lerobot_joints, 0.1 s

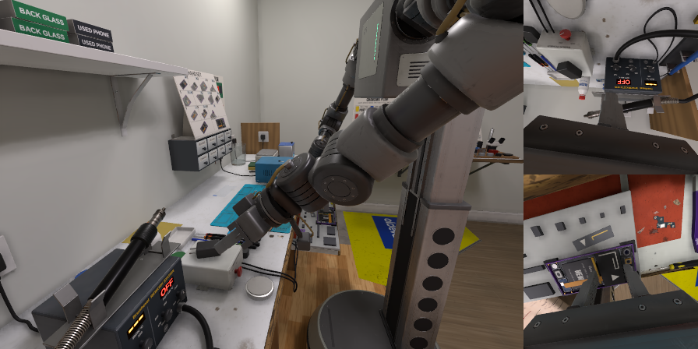R joints 19 33 -80 102 -55 -60 -44, 209 -193 47, 0 0 -100, -8 -100 0, 46. L joints 34 76 -86 110 13 -30 69, 474 461 259, 75 -6 -66, 19 97 13, 0. Torso joints 914. Base. Camera 329 843 528, 16 -94 -30, -99 -16 -3
{"right_j1.pos": 18.7, "right_j2.pos": 33.5, "right_j3.pos": -80.4, "right_j4.pos": 101.7, "right_j5.pos": -54.5, "right_j6.pos": -60.3, "right_j7.pos": -43.8, "right_grip.pos": 42, "left_j1.pos": 33.8, "left_j2.pos": 76.1, "left_j3.pos": -86.5, "left_j4.pos": 110.4, "left_j5.pos": 12.8, "left_j6.pos": -30.2, "left_j7.pos": 69.2, "left_grip.pos": 0, "t1.pos": 914.5, "forward.pos": 0.0, "left.pos": 0.0, "turn_left.pos": 0.0}

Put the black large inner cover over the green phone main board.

{"right_j1.pos": 18.7, "right_j2.pos": 33.6, "right_j3.pos": -80.7, "right_j4.pos": 101.4, "right_j5.pos": -53.7, "right_j6.pos": -60.1, "right_j7.pos": -44.6, "right_grip.pos": 6, "left_j1.pos": 33.8, "left_j2.pos": 76.1, "left_j3.pos": -86.5, "left_j4.pos": 110.3, "left_j5.pos": 12.8, "left_j6.pos": -30.2, "left_j7.pos": 69.2, "left_grip.pos": 0, "t1.pos": 914.5, "forward.pos": 0.1, "left.pos": 0.0, "turn_left.pos": 0.0}
